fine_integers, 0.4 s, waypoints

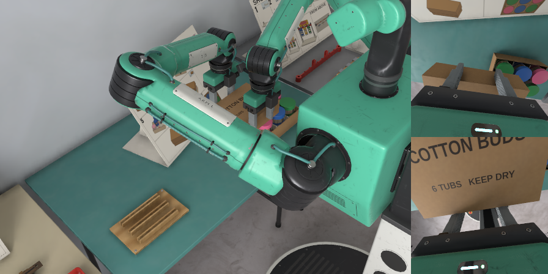R 361 16 175, -1 0 -100, 1 -100 0, 64. L 515 18 175, -1 0 -100, 1 -100 0, 64. Base. Camera -246 776 1028, 55 -48 -68, -71 -71 -7
36083,1557,17525,-31398,-125,92,6429,51512,1819,17451,-31391,-128,99,6428,0,0,0

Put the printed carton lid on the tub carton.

37185,-8269,17332,-31424,-96,74,6417,52130,-7865,17210,-31433,-28,126,6415,13,1,-1
